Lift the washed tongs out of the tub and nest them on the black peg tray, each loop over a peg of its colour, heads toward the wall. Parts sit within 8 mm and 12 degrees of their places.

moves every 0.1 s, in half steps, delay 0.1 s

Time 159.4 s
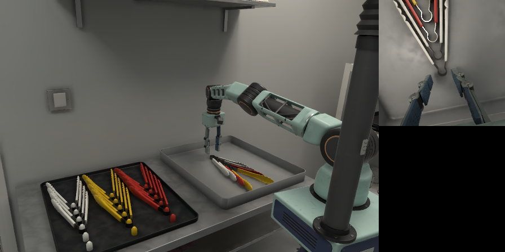C518 R531643588503600501416503446050e556560504

R500522500
hold
hold
hold
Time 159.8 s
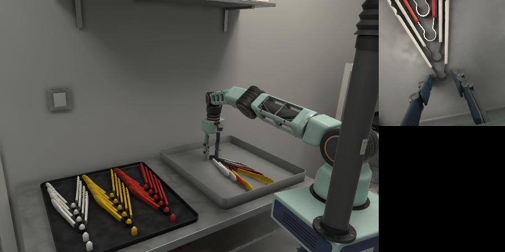C518 R531647588502600502416503446050e556561504

R500500500500500500460
R500500500500500500460
R500500500500500500460
R500500500500500500460
R500500500500500500470
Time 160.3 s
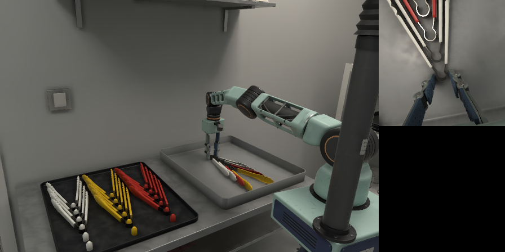C518 R531647588502600502416503446026e556561504

hold
hold
hold
hold
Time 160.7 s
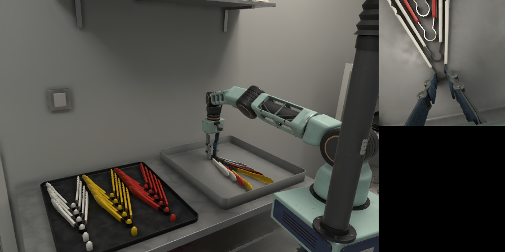C518 R531647588502600502416503446025e556561504

hold
R500480500
R498458499
R497442495500498497500
R491438485500492497500
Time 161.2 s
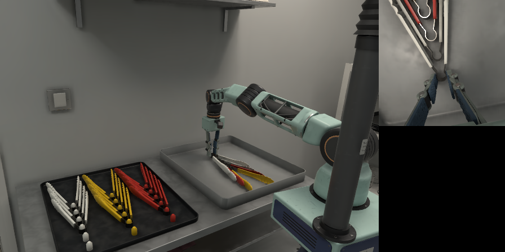C518 R531642588502600502416503446025e555556503

R472446459500476500500
R453456431500458500500
R440474412498450499500
R438490408498446499500
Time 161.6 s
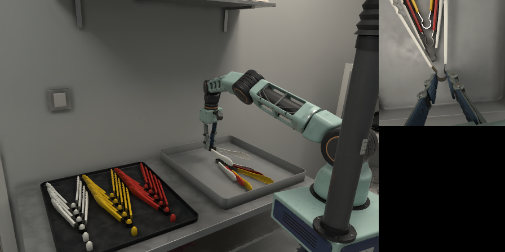C518 R524631577502600503430504428025e546539491

R439500407498446499500e458448427
R438500405498446499500e466456431
R438500408498446499500e475462439
R438498411497446500500e481464444
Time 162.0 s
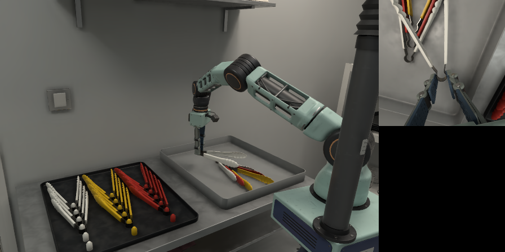C518 R510631556501600504465504406025e539529475

R440498410497448500500
R438500408500448500500
R440500410500448500500
R440500410498446499500
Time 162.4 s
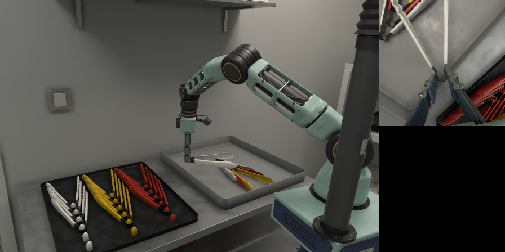C518 R497630536499600503505503400025e536522463

R440500410498446499500
R438500408497446500500
R440498410497448500500
R440500410498448499500
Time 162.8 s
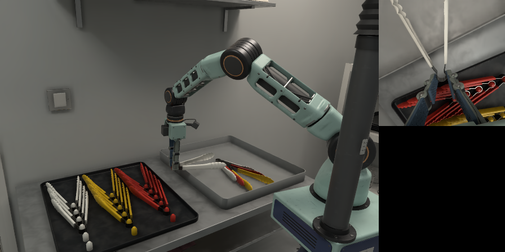C518 R484630517499600502544502410025e534518455

R438500408500446500500
R440500410500448500500
R438498408499446502500
R436500407499446502500
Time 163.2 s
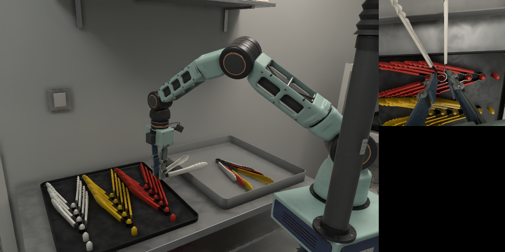C518 R471630497498600501576502435025e532518447

R438500408500446500500
R441500411500448500500
R440500410498448499500
R440500410500448500500
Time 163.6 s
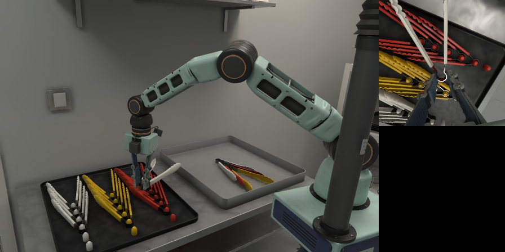C518 R458630477498600500596502471025e528521441

R438500408499446502500
R439500407499446502500
R440500410500446500500
R441502411500448500500
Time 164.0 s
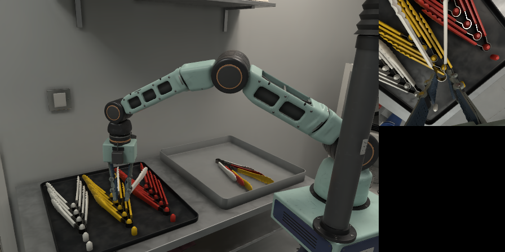C518 R444630457499600499599501512025e523529435

R446504420500454500500
R453504431499460502500
R465506448499468502500
R475508461499478502500
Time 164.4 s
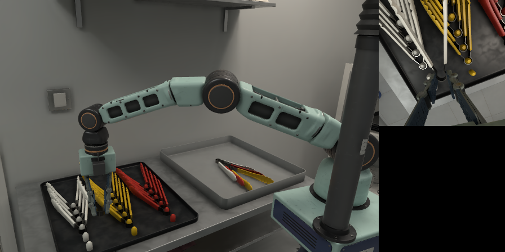C518 R433631440499600498590501544025e518541431

R487506481500490500500
hold
hold
hold
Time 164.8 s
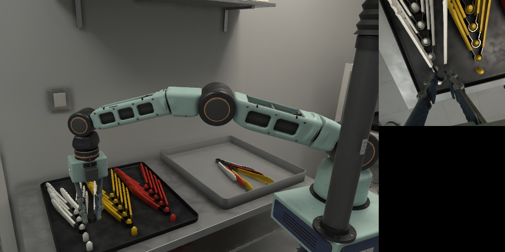C518 R431632436500600498586501550025e517545430

R500500500502500501500 B500501500
B499505500
B498511500
B497514500
